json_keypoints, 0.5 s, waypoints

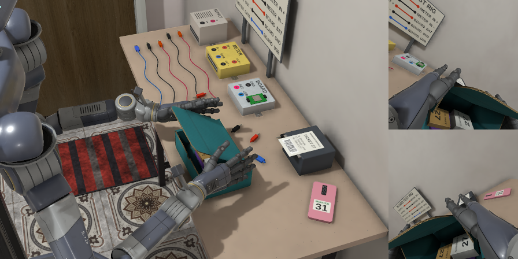R 537 -52 113, 28 94 -20, 95 -25 17, 49, tips 67 88 87, 35 146 93, 6 157 98, -23 148 93, -49 123 84. L 527 71 114, 42 -89 -19, -90 -39 -18, 49, tips 67 -88 87, 34 -146 93, 6 -157 97, -23 -147 95, -49 -121 85. Base. Camera 202 -977 1118, 21 70 -68, 96 -29 0
{"right": {"points": [503.6, -165.0, 136.7, 504.2, -43.7, 107.3, 569.8, -60.7, 119.1], "thumb": [67.1, 87.5, 87.2], "index": [34.7, 145.9, 93.4], "middle": [5.9, 156.9, 97.9], "ring": [-23.1, 147.8, 93.5], "little": [-49.3, 122.6, 83.6]}, "left": {"points": [476.6, 177.9, 137.4, 495.7, 58.1, 108.1, 557.7, 84.5, 120.4], "thumb": [66.6, -88.0, 87.2], "index": [34.3, -146.0, 93.3], "middle": [5.6, -157.1, 97.4], "ring": [-22.5, -146.6, 95.3], "little": [-48.6, -121.3, 85.3]}, "base": [0.0, 0.0, 0.000]}

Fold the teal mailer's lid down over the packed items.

{"right": {"points": [494.6, -157.0, 130.3, 488.0, -53.3, 59.8, 556.9, -57.4, 86.0], "thumb": [70.6, 82.1, 90.6], "ring": [-23.2, 147.8, 93.5], "little": [-48.9, 122.9, 82.9]}, "left": {"points": [469.7, 168.8, 131.5, 479.1, 65.1, 61.6, 545.6, 79.0, 87.7], "thumb": [70.0, -83.1, 89.9], "index": [34.3, -146.1, 93.4], "middle": [5.5, -157.1, 97.4], "ring": [-22.6, -147.9, 93.3], "little": [-48.7, -123.2, 82.8]}, "base": [-0.4, 0.4, 0.000]}
